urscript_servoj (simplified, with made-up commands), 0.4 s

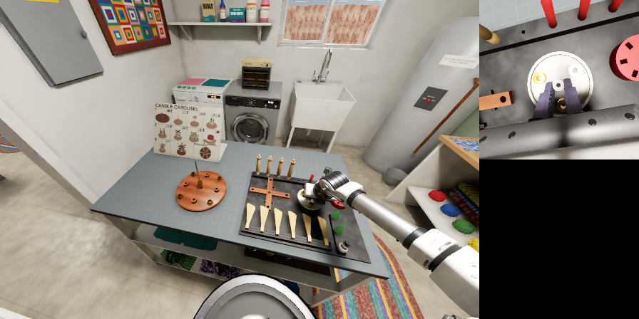R joints 84 95 -103 116 -107 56 38, 725 -200 860, 42 0 -91, 0 -100 0, 17. Torso joints 647. Base. Camera 252 18 1447, 73 16 -66, 21 -98 0
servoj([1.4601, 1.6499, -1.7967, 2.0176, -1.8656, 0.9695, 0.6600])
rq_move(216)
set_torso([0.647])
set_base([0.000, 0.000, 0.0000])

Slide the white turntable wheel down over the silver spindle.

servoj([1.4624, 1.6794, -1.7581, 2.0335, -1.8246, 0.9928, 0.6616])
rq_move(255)
